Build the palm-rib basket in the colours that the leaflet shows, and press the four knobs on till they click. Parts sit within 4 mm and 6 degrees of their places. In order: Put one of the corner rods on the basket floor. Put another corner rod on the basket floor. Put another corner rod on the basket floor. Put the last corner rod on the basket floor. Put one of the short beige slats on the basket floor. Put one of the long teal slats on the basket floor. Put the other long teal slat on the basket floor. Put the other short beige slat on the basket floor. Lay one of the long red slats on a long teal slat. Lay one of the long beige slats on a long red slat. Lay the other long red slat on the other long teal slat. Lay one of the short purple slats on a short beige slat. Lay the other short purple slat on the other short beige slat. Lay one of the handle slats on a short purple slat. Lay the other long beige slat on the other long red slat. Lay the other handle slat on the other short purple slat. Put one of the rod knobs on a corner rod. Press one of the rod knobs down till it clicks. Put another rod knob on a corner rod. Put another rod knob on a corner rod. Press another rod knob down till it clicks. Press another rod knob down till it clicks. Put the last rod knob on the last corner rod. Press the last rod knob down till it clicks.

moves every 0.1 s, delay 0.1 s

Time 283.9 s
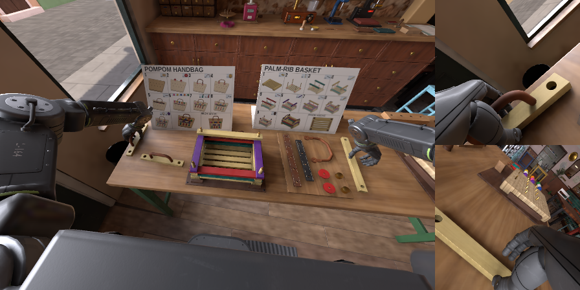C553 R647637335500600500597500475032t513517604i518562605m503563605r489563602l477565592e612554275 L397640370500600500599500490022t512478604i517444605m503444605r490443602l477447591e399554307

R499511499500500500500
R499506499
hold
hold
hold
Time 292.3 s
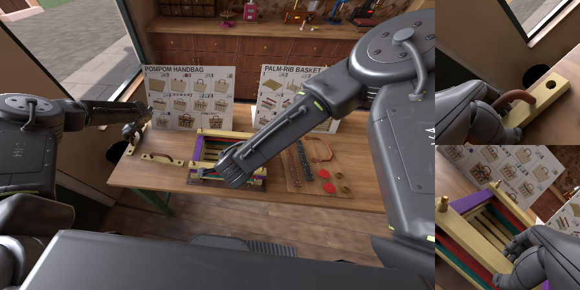C553 R504617315500600499508500600022t513521604i518555605m504556605r489555602l476553592e559525305 L397640370500600500599500490022t513478605i518444605m504444606r490444602l477447591e400554307

L502477498499502500500
L511463494498508499500
L523453490497515497500
L541451483496524495500
R501499498501501500500 L556452477494530493500e485472484
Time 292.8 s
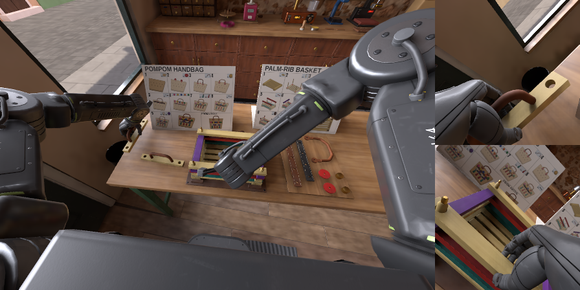C553 R504617315500600499508501600022t513521604i518555605m504556605r489555602l476553592e559525305 L403627367502600497597497476022t513478605i518444605m504444606r490444602l477447591e394546302

L565457474493536492500e489474486
L569460474492539491500e494477490
L569463477491541491500e498481494
L569464481491542491500e503483499
L569464487491542491500e510483505
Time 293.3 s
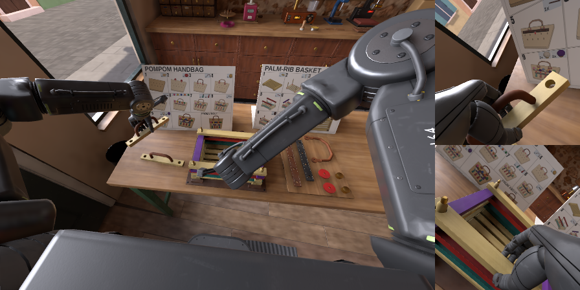C553 R504617315500600500509500600022t513521604i518555605m504556605r489555602l476553592e558525305 L430611358508598483571483431022t513478605i518444605m504444606r490444602l477447591e391537298

L570464493492542490500
L571464499491542490500
L573464505492542490500
L575464511492542490500t500488497i500505499m500504498
L577464515492541491500e545492528
